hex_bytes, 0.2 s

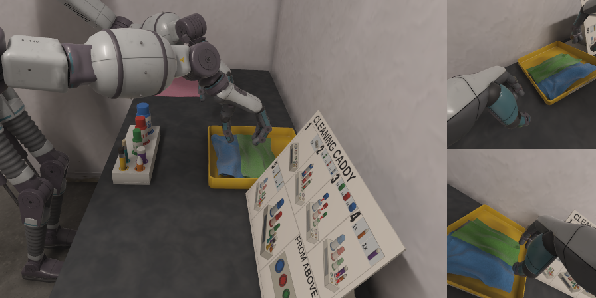R 83 481 820, 6 100 1, 100 -6 2, 49, tips 22 23 153, 30 92 155, 6 92 154. L -9 505 1122, -12 96 -27, -99 -10 8, 49, tips 22 -23 154, 30 -92 155, 6 -93 154. Base. Camera 611, 3 54 84, 100 -6 0

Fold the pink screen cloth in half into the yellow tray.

80080080080080080096C8008008008008008008008008005F18B77A18218417ED95E800800800800800800800800800800800800
